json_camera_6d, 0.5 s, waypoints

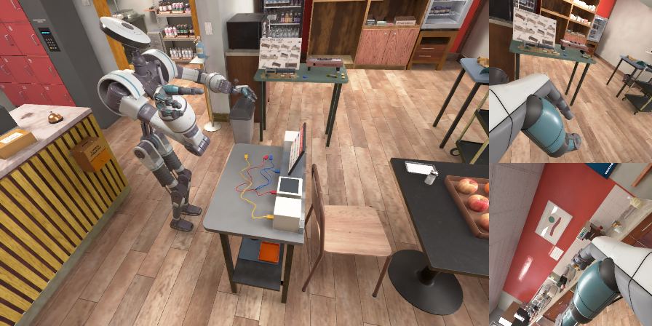R -183 -210 802, 94 16 -31, -34 58 -74, 119, tips 21 -14 152, 30 130 154, 6 130 155. L 71 -483 1835, 75 62 24, -30 63 -71, 17, tips 21 -32 153, 23 -84 155, 9 -54 92. Base. Camera 1023, -6 -76 -65
{"right": {"position": [-0.183, -0.210, 0.802], "rotation": [-0.067, -0.797, -0.601, -0.345, 0.584, -0.735], "gripper": 0.119, "thumb": [0.021, -0.014, 0.152], "index": [0.030, 0.130, 0.154], "middle": [0.006, 0.130, 0.155]}, "left": {"position": [0.071, -0.483, 1.835], "rotation": [0.594, -0.459, -0.661, -0.304, 0.633, -0.712], "gripper": 0.017, "thumb": [0.021, -0.032, 0.153], "index": [0.023, -0.084, 0.155], "middle": [0.009, -0.054, 0.092]}, "base": [0.000, 0.000, 0.000]}

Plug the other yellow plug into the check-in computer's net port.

{"right": {"position": [-0.183, -0.209, 0.802], "rotation": [-0.059, -0.794, -0.605, -0.342, 0.585, -0.735], "gripper": 0.119, "thumb": [0.021, -0.014, 0.152], "index": [0.030, 0.130, 0.154], "middle": [0.006, 0.130, 0.155]}, "left": {"position": [0.072, -0.483, 1.834], "rotation": [0.594, -0.458, -0.661, -0.304, 0.633, -0.712], "gripper": 0.015, "thumb": [0.022, -0.032, 0.153], "index": [0.023, -0.084, 0.155], "middle": [0.009, -0.054, 0.092]}, "base": [0.001, 0.016, -0.002]}
